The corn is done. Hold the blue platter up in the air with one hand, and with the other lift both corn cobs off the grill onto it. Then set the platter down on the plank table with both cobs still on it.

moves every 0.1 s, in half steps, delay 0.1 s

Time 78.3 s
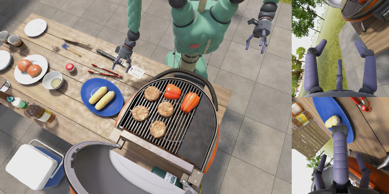C568 R433751405450568446546573550102e484634476 L631708402464523409423548542080e648621504

hold
hold
hold
hold
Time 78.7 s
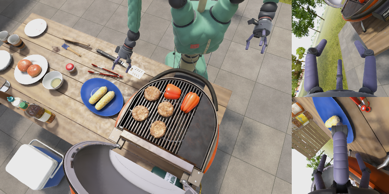C568 R433751405450568446546573550102e484634476 L631708402464523409423548542080e648621504

done
